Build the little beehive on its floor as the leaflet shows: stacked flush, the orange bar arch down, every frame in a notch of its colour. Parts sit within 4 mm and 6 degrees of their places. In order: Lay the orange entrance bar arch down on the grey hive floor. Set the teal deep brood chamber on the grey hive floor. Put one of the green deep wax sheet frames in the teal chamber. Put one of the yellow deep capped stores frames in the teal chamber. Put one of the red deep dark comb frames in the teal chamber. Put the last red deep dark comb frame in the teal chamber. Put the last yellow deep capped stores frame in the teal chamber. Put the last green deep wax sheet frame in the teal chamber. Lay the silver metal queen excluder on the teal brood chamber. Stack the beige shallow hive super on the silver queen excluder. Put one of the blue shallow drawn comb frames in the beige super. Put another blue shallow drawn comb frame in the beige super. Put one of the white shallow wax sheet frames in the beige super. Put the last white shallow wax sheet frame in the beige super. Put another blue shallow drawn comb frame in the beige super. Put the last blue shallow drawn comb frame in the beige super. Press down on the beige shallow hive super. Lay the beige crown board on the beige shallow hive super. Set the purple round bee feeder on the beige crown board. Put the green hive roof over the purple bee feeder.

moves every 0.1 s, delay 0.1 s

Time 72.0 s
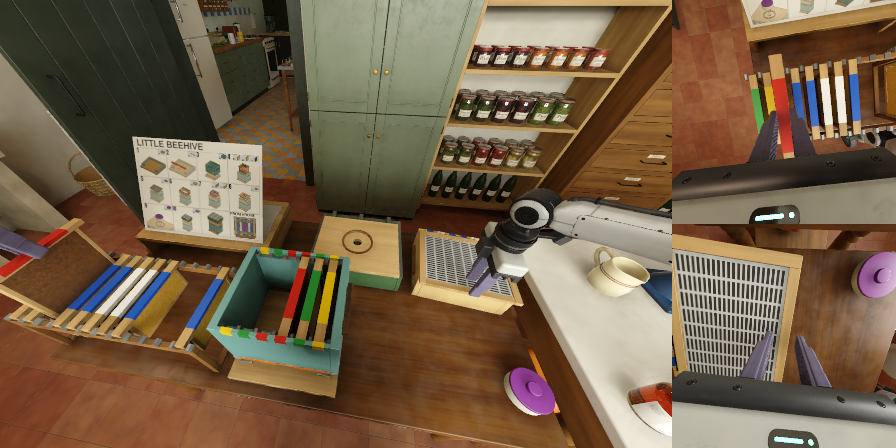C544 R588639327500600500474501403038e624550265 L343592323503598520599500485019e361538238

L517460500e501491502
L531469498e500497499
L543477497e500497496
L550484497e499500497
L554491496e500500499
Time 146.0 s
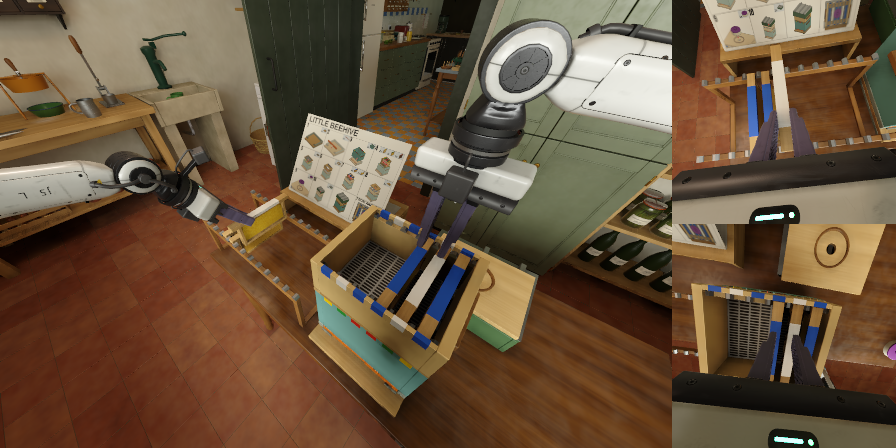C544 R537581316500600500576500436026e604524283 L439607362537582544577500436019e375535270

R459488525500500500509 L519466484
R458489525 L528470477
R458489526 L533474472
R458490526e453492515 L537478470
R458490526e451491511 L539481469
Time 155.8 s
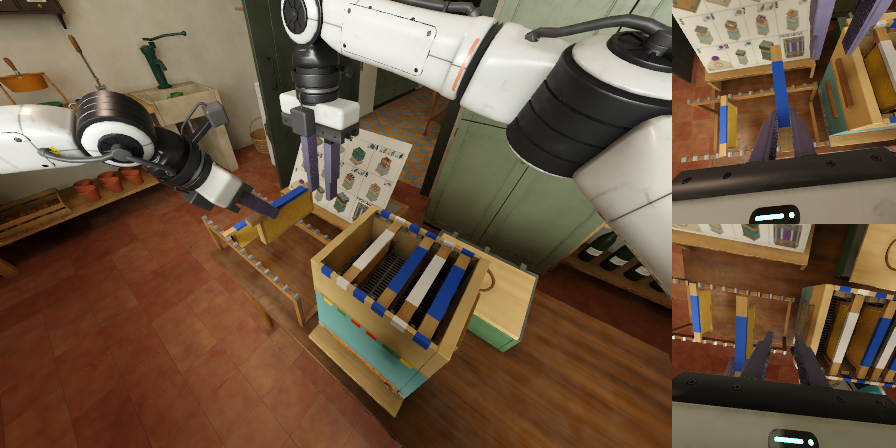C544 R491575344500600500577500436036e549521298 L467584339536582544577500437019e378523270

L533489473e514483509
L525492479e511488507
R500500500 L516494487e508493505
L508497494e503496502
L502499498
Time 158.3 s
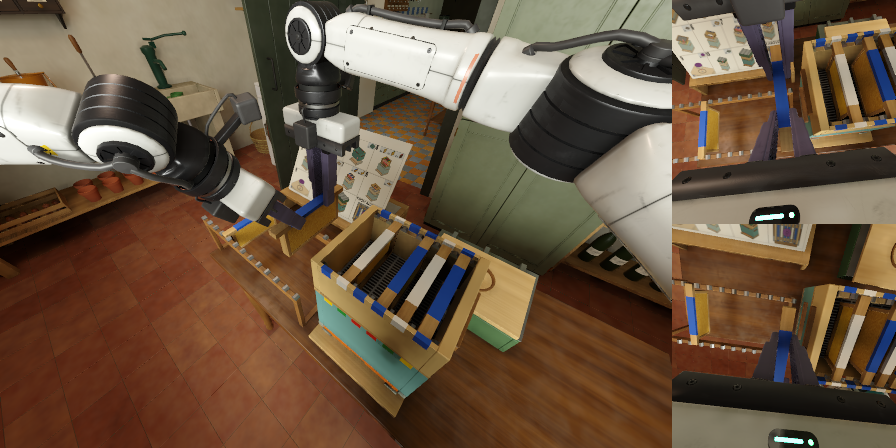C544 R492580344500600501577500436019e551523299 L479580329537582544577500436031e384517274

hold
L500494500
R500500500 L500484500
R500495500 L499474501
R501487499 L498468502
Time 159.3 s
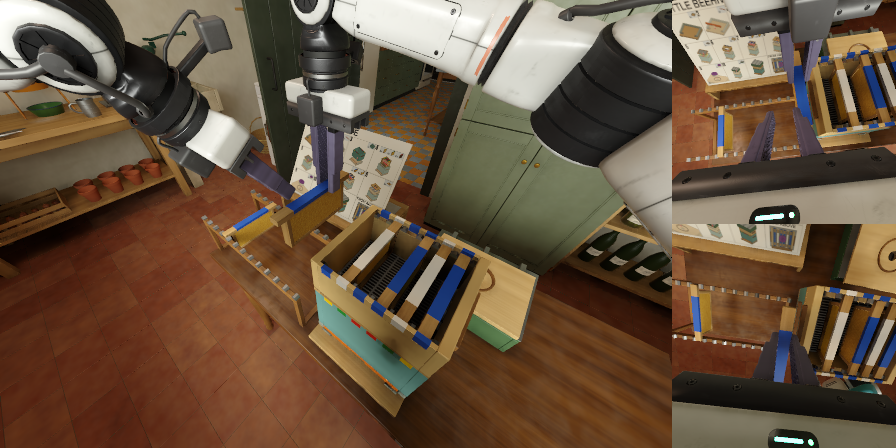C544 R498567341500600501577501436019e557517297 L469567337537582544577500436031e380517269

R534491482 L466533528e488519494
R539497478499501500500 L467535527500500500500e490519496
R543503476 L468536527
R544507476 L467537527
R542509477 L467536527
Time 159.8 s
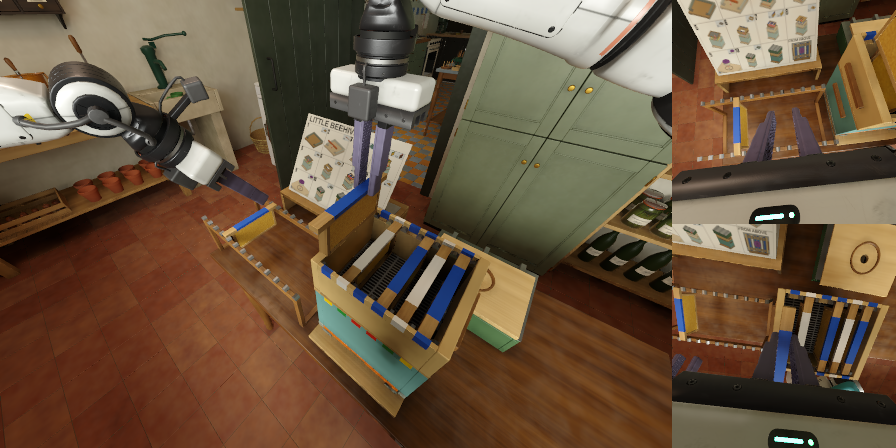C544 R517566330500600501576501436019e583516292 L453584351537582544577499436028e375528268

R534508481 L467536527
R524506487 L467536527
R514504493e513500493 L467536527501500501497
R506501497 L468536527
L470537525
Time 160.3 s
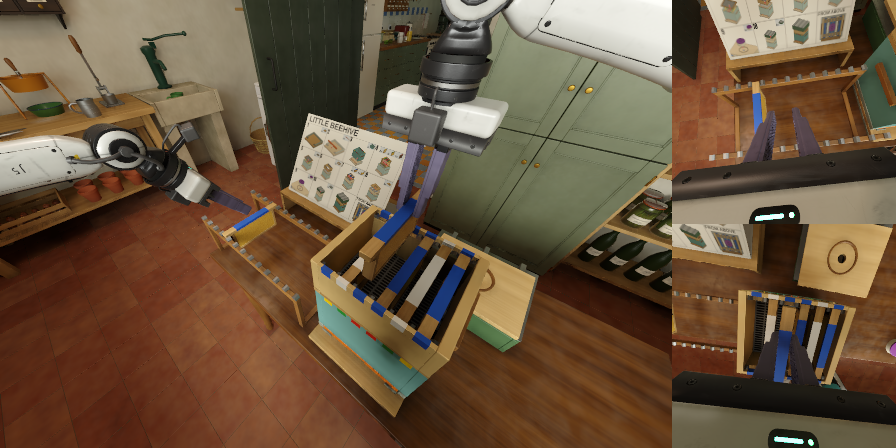C544 R531569323500600500576500436019e595518287 L435604365537582544576500435028e375538271

L474538522500499500500
L481535516
L489527509
L496517504
L499507501
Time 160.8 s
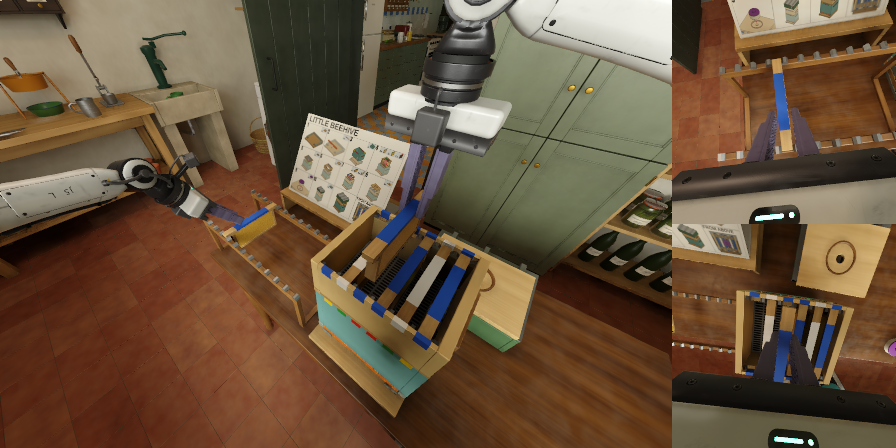C544 R531569323500600500576500436019e595518287 L424622374537582544577500436025e379547275

hold
hold
hold
R500512500 L500506500
R500524500 L500513500
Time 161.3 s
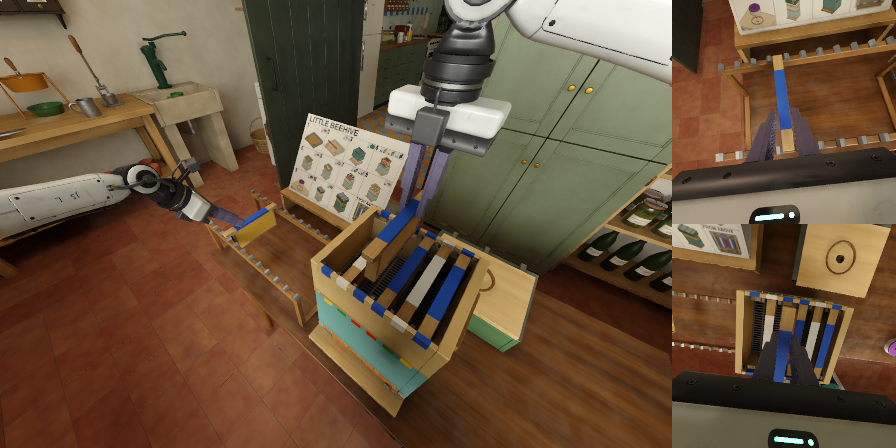C544 R531570323500600500576500436019e595519288 L424623374537582544577500436025e379547276

R501532500 L500516500
R501535500501500499500 L500514500500501500475
R501532500502500498500 L500508500e502502502
R500526501502500498500e501507501 L499503500e501498500
R499515500
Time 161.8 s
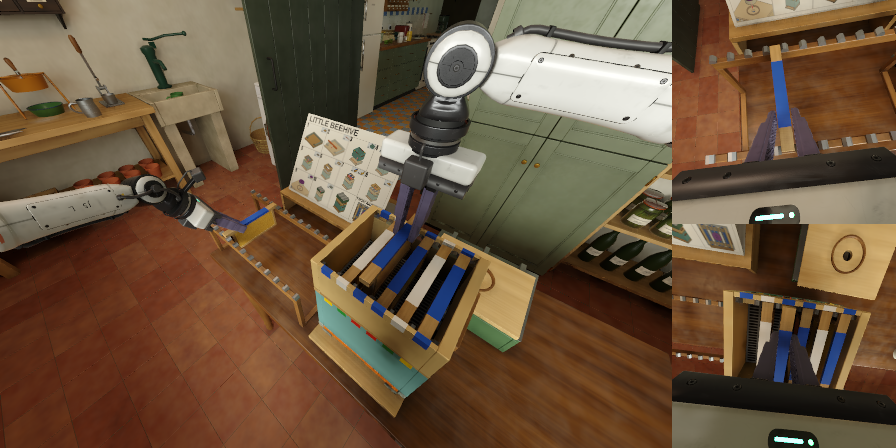C544 R531587323502600502576500435019e597526289 L424629374537582544576500435024e380549276

R498507498
R499509499498500502500
R500515500497500503510
R501512500498500502506
hold
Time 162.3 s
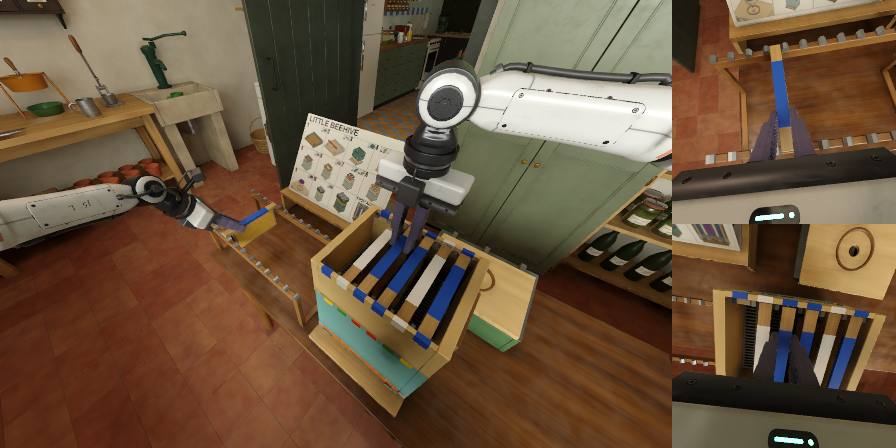C544 R531594323500600500576500436019e598529289 L424629374537582544576500435019e380549276

hold
hold
hold
hold
hold
L500492500
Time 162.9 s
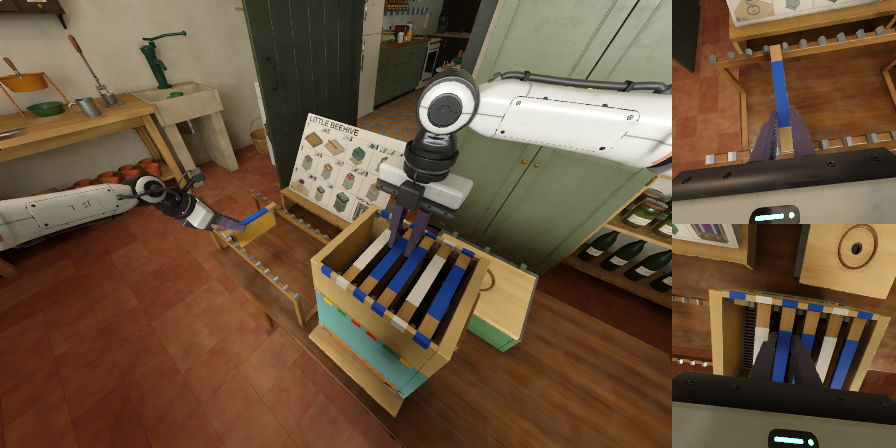C544 R531594323500600500576500436025e598529289 L424629374537582544576500435019e380549277

L500482500
L500468500
L501459500
L501456499
L502458498
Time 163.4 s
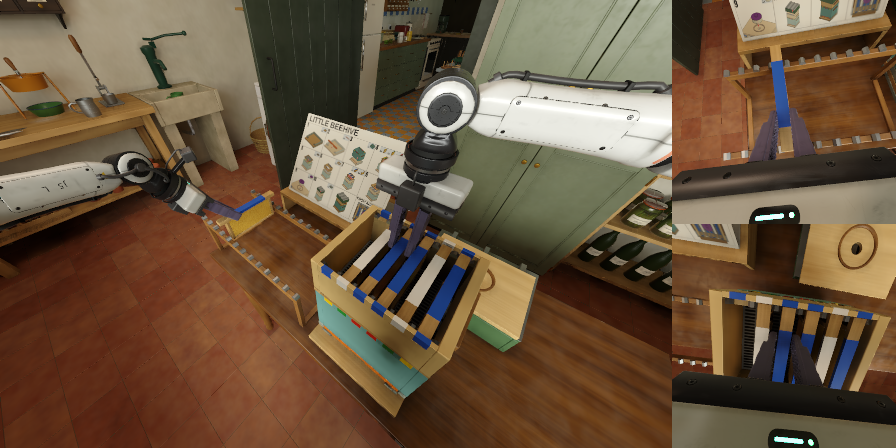C544 R531594323500600500576500436025e598529289 L424612374537582544576500435019e378542274

L508463494
R500499500 L516468488
R500491500 L524473480e494484490
R499482500 L531476474e494484489
R495476502 L536480470500500499500e495486490
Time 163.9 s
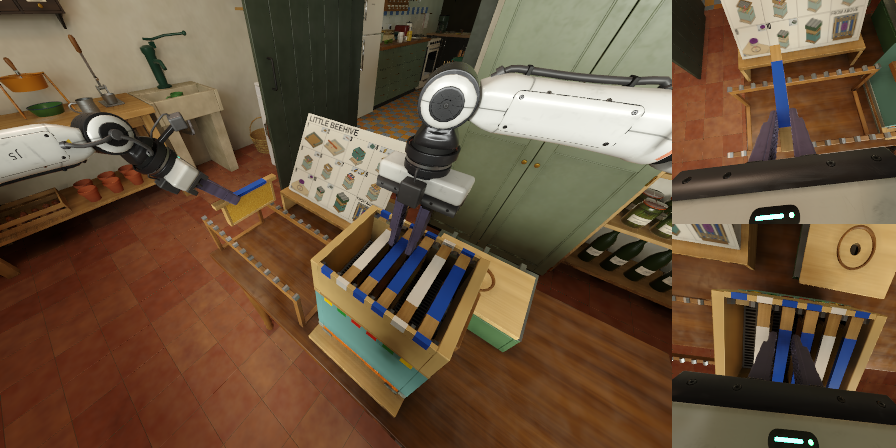C544 R531590323500600500576500435025e598528289 L434595366536582544577501436019e375534270

R490475505500500500505 L537484469
R478477512 L537487469
R467479518500500500510 L538488469
R459481522 L538488469
R455483524e449489513 L538488469
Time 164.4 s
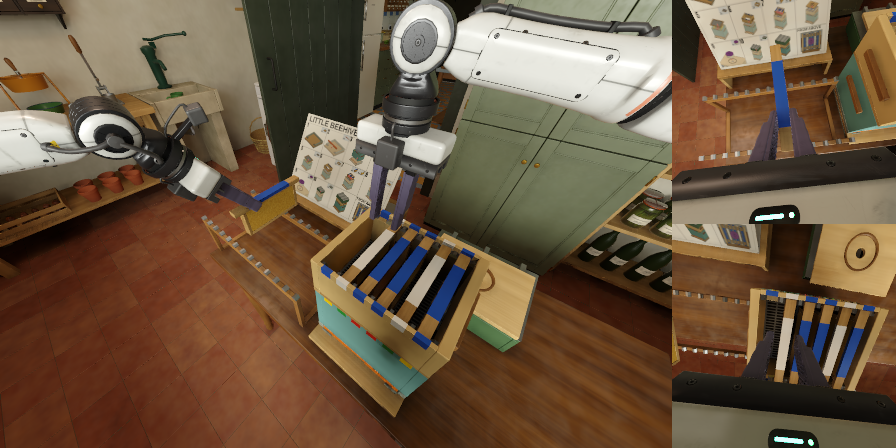C544 R517578330500600499576500435035e582522295 L455588349537582544577500436019e375528268

R454485524e446489509 L538488469
R455486524e443492506 L537489468
R460492522 L536489470
R467499518 L532490474e514484510
R479507512 L524493480
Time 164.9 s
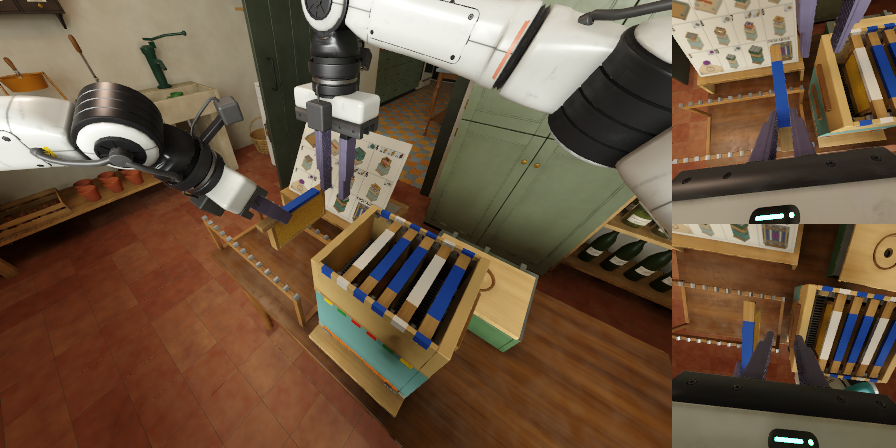C544 R494572342500600499576499436035e553519298 L474582332537582544577500436019e381520272

R489511507 L516495487
R496508504501499500500 L508497494
hold
L500500500
hold
R500501500
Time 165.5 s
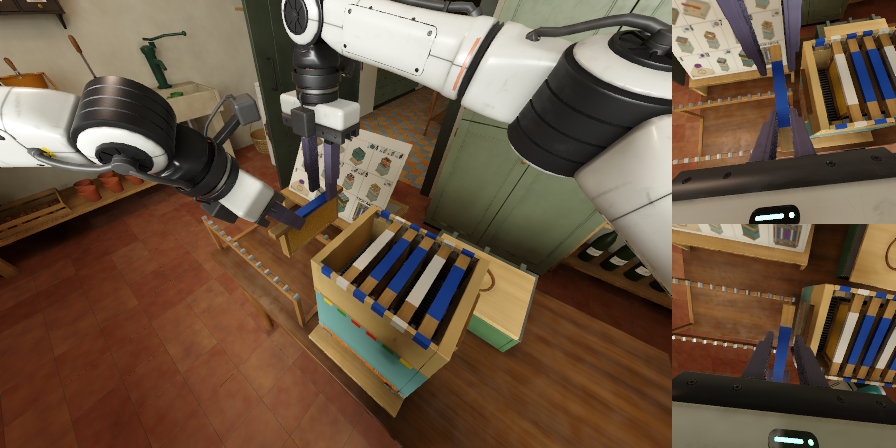C544 R491575344500600500577500436035e549521298 L479580329537582544577500436019e383518274

R500505500
R500509500
R501511500500501500500
R501510500
R500506500
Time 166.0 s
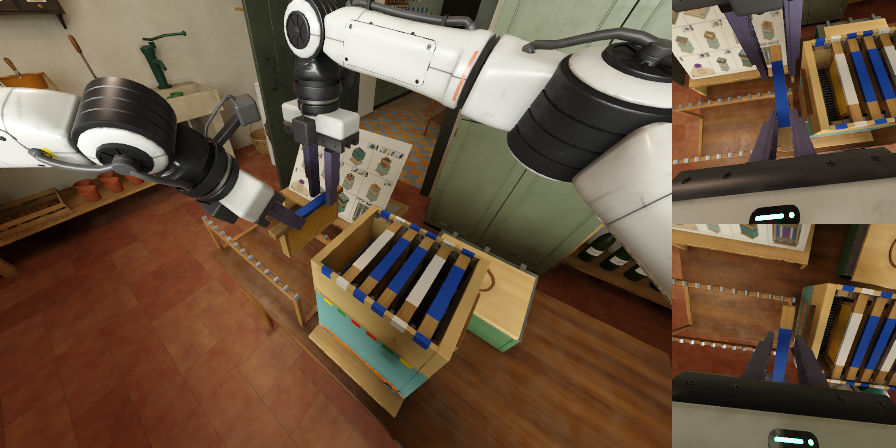C544 R492580344500600500576500435035e550523299 L479580329537582544577500436019e383518274

hold
R500500500
R500500500500500500465
hold
hold
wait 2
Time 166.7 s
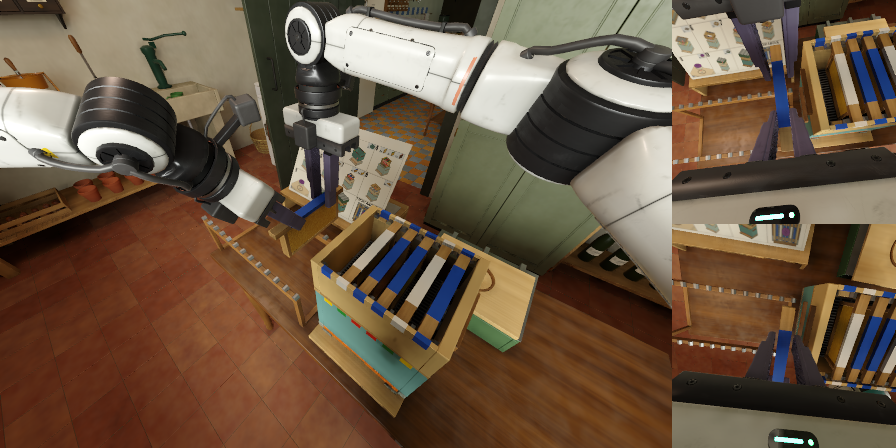C544 R492580344500600500576500435019e551524299 L479580329537582544576500436019e383518274

hold
hold
hold
L500500500500500500512
hold
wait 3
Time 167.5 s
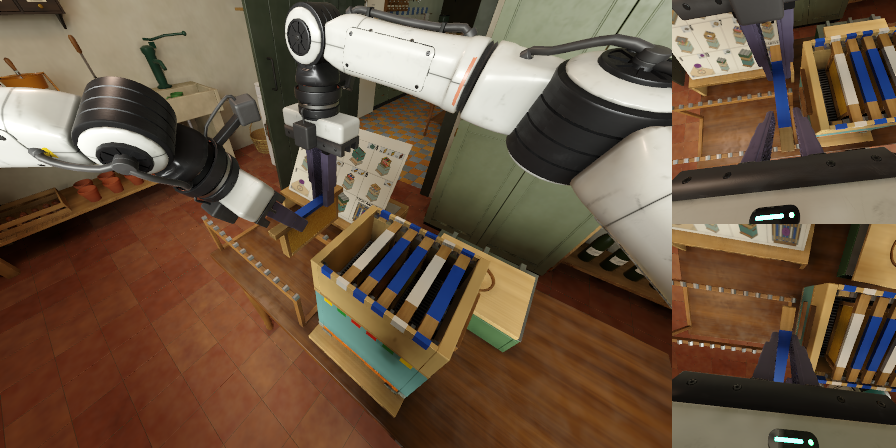C544 R492580344500600500576500435019e551524299 L479580329537582544576500436031e383518274

hold
L500495500
L500486500
R500496500 L498477500500499501500
R501488499 L496472501498497502500
R505481498 L487470506496494503503
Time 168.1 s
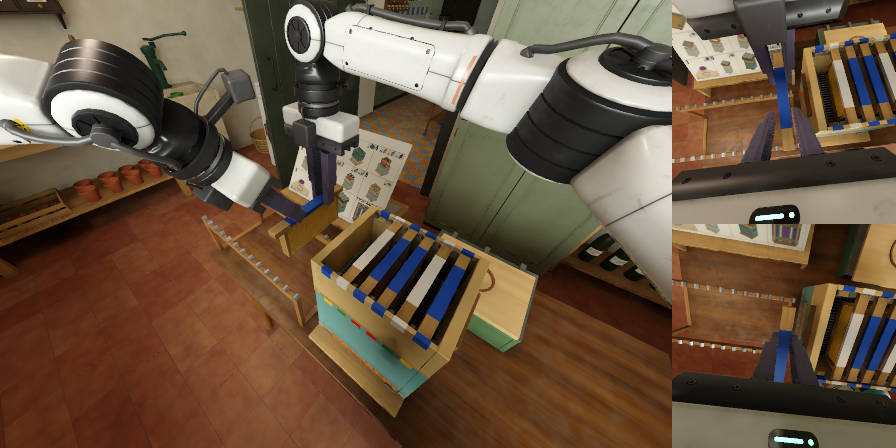C544 R492578344500600500576500435019e550523298 L478572329535583544578500437031e384515273

R511476496 L475470512493491505500
R517476494e516485496 L465473515491489506509e505485495
R524479492 L460476517491488506500
R530484489 L457479519490487506506
R535489486 L456483520490487506500
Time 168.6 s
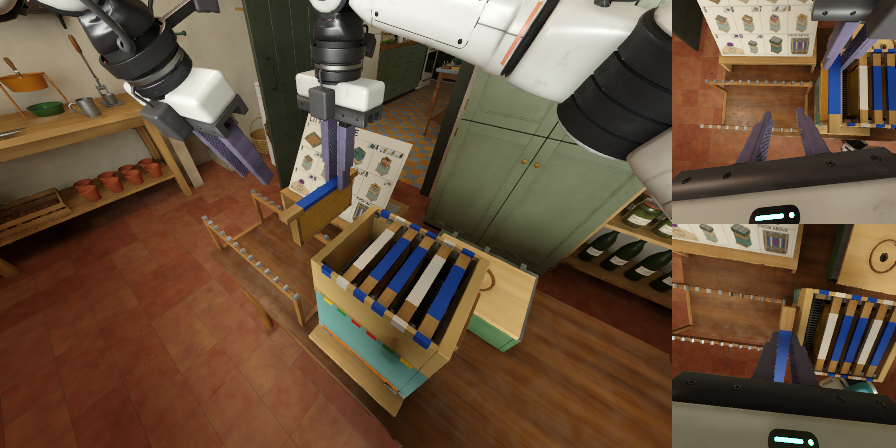C544 R502566340500600501576500435019e562516297 L459557337518592535589499455046e386508271

R536495486 L459490518491488505504
R532501488 L463499516491490504500
R522506492e525502495 L467511514492491504500
R512511496e514502497 L474522511492491503500
R505510498 L480533507492490503500
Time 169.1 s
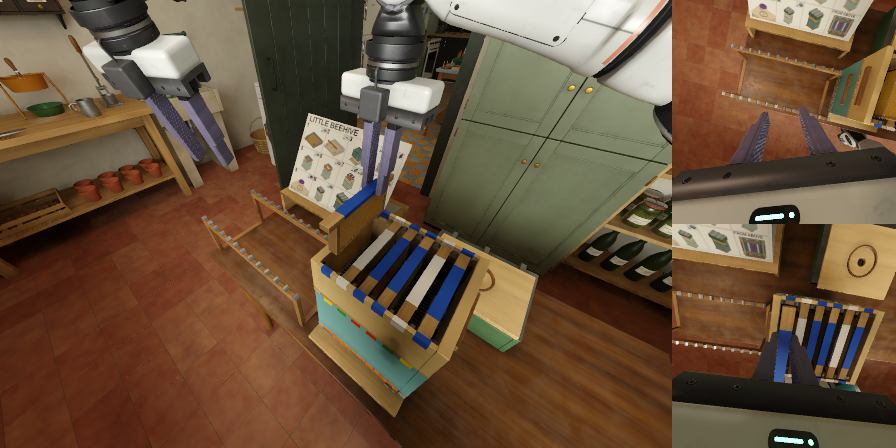C544 R517568334500600500576500435019e578517294 L439561346506598519597499474050e389509275

L486543504491489503500e506509511
L492548501490488502500
L497547499490488502500
L499540498492490501500
L500528498494494501500
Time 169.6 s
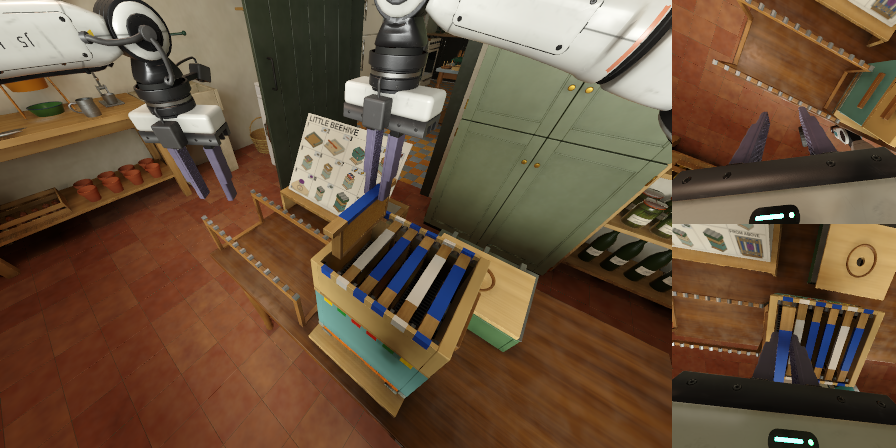C544 R517569334500600500576500435019e578517294 L435584346500600502600500494050e393516282

L500516499497496500500
L500506500
L500501500500500500500
hold
hold
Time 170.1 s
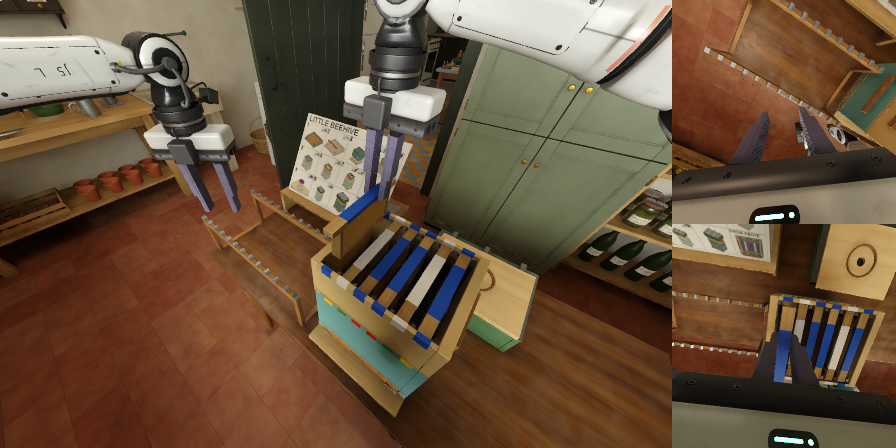C544 R517569334500600500576500435019e578517294 L435587346500600500600500497050e394518283

hold
R501511499
R502523499
R502532500 L500500500
R500535500501500499500
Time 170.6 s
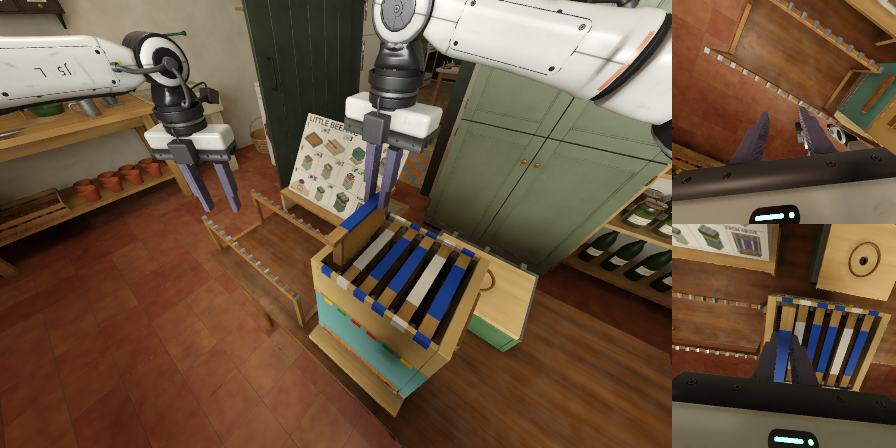C544 R517578334500600500576500435019e580522295 L435587346500600500600500496050e394518283

R500533500502500498500
R501526500502500499500e504508501
R500516500502500500500
R499507499
R498504499499500500500
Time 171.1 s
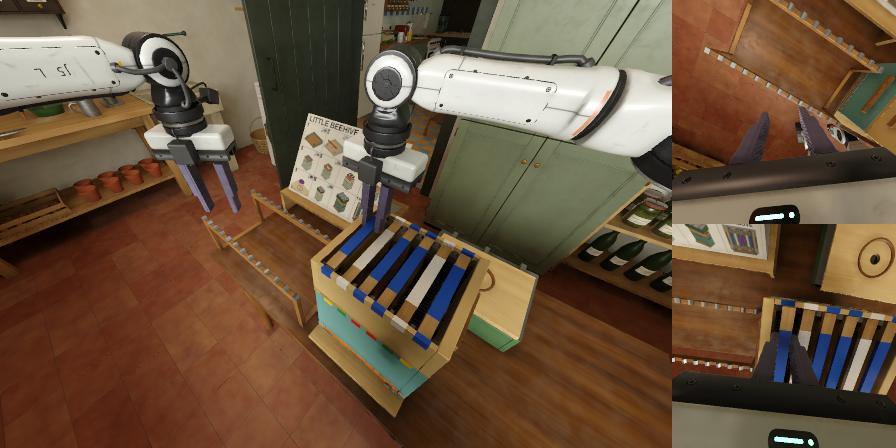C544 R517590334502600503576501435019e582526296 L435587346500600500600500496050e394518283

R498505500498500501500
R499508500497500502500
R500510500498500502510
R501507500499500501504
R501503499
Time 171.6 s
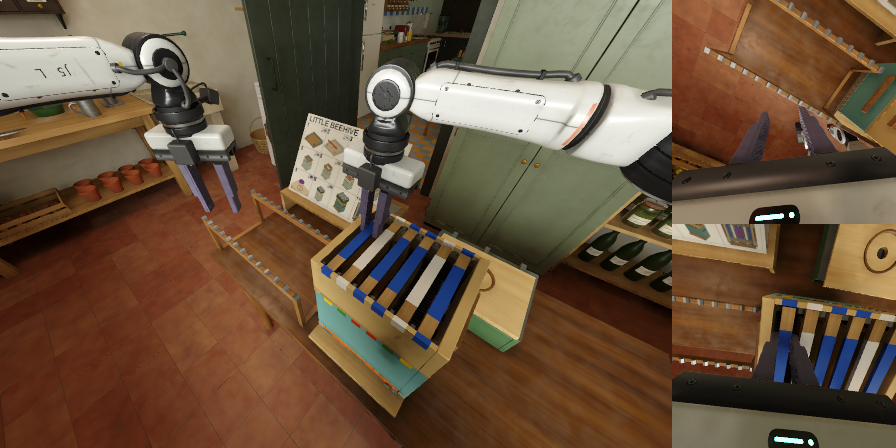C544 R517594334500600500576500435026e582529296 L435587346500600500600500496050e394518283

hold
hold
hold
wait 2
R501492499 L500504507
R501483499 L500509515
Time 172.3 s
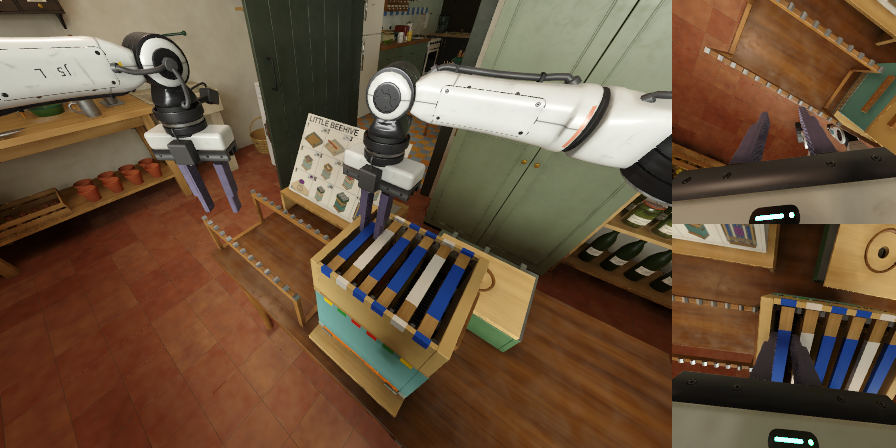C544 R517594334500600500576500435023e582529296 L435587346500600500600500496050e394518284

R504478500 L500515523
R509479500 L500518527
R520484500 L500516524
R532489499500500500503e525494488 L500510517
R543494498e533497484 L500504509
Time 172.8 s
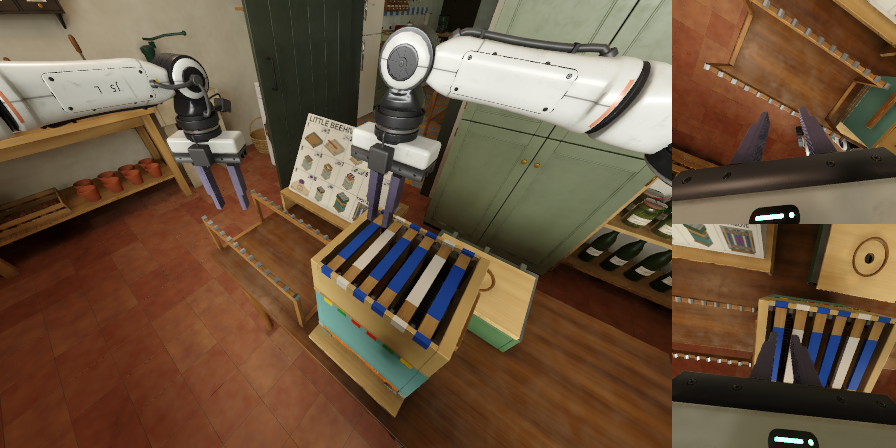C544 R524584333500600500576500435023e589525293 L435595358500600499600500496050e403524291

R549498498500500500504e536502482
R551500498e536506480 L500500500
R551501498e533506479
R550503498e530506478 L500500500
R549507499499500500504e527507478
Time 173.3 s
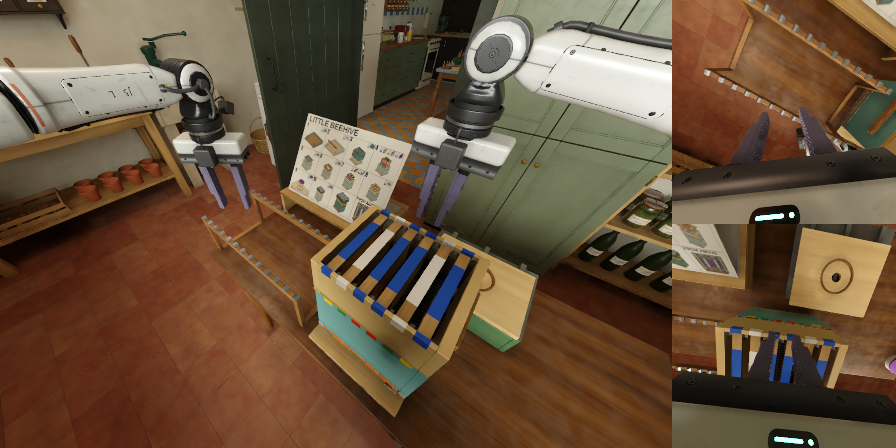C544 R551583332499600500576501435027e608528281 L435596359500600500600500496050e403524292

R546514499
R542522499
R534530499
R527536499
R519542499
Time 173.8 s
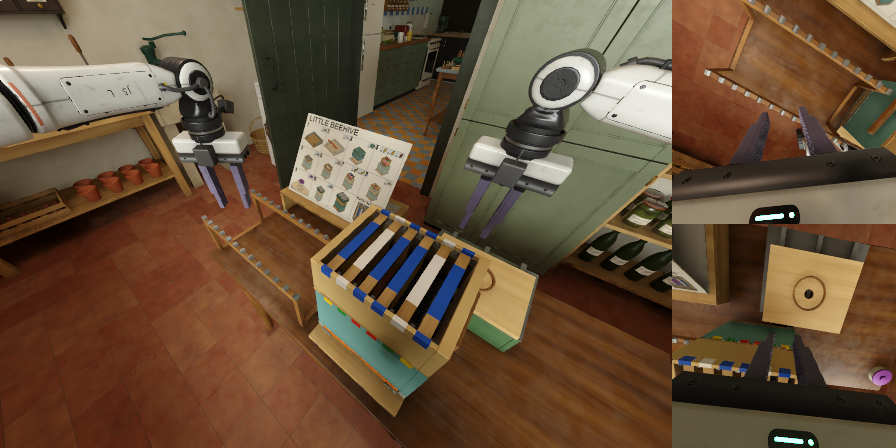C544 R573594332499600499576500435031e619535272 L435596359500600500600500496050e403524292

R513546500e506513494
R506546500
R502542500
R500532500
R500521500
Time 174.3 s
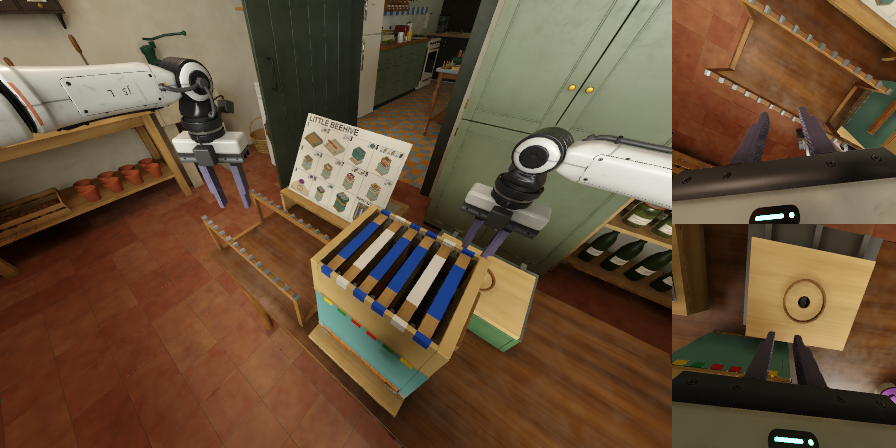C544 R578619331499600499576500435031e620542270 L435596359500600500600500496050e403524291

R500510500
hold
hold
B500500499
B500500493
B500500481
